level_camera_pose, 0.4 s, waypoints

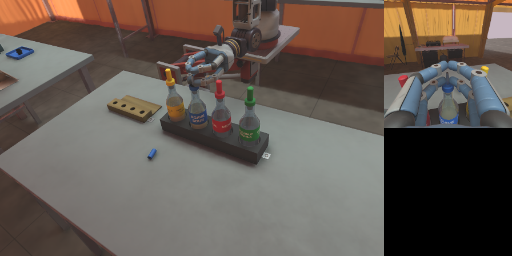R -44 367 637, -69 2 -73, -73 0 69, 0, tips 18 -7 146, 18 7 145, -18 9 147, -18 -11 147. Base. Camera 582, -9 66 75, 99 13 0
R489592409431502427427500569000t500500500i500500500m500500500r500500500 B500500500

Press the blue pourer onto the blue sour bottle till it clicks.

Rt500501499i500497499m500494498r500506498
